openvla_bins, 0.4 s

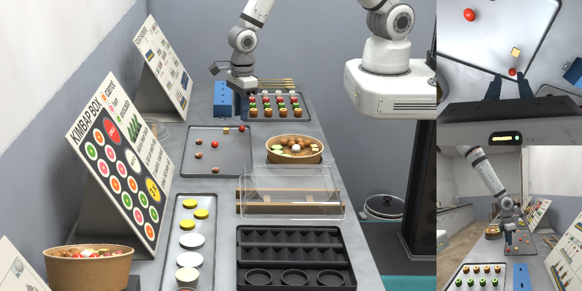R 67 -94 1709, -1 92 39, -43 -36 83, 30. Base. Camera 664, 0 -92 -40

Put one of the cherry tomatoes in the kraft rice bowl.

125 137 136 128 140 132 70 128 128 128
